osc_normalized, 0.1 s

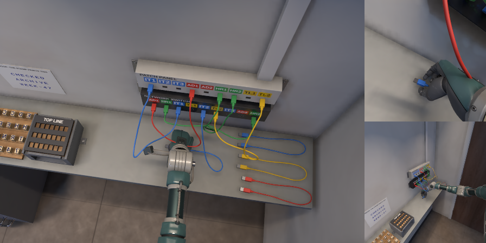R 692 -312 868, 1 17 -98, 100 -7 0, 14, tips 15 26 125, 15 67 125, 6 43 74, -10 40 66, -21 39 59. Base. Camera 303 -402 2076, 38 6 -93, 15 -99 0

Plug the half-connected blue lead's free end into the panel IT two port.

[0.000, 0.000, 0.000, 0.000, 0.000, 0.000, 0.72, 0.000, 0.000, 0.000, 0.000, 0.000, 0.000, 0.000, 0.000, 0.000, 0.000, 0.000, 0.000, 0.000, 0.000, 0.000, 0.000, 0.000, 0.000]
